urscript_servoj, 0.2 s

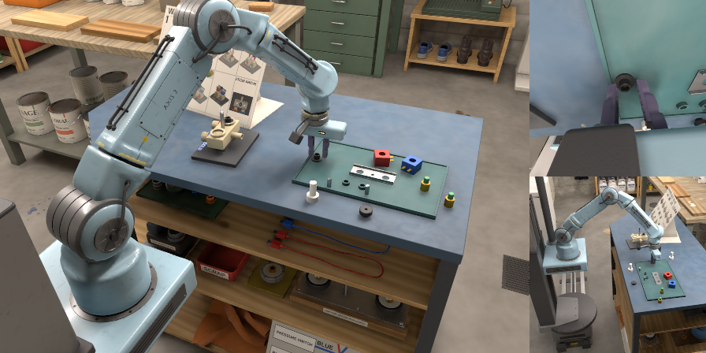R joints 14 45 -14 88 -3 57 -51, 594 -219 33, -1 0 -100, 7 -100 0, 25. Torso joints 462. Base. Camera -338 -541 675, 72 36 -59, 42 -90 -3
servoj([0.2413, 0.7937, -0.2359, 1.5289, -0.0518, 0.9944, -0.8859])
rq_move(167)
set_torso([0.462])
set_base([0.000, 0.000, 0.0000])

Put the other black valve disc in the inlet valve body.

servoj([0.2427, 0.7993, -0.2340, 1.5316, -0.0473, 0.9829, -0.8832])
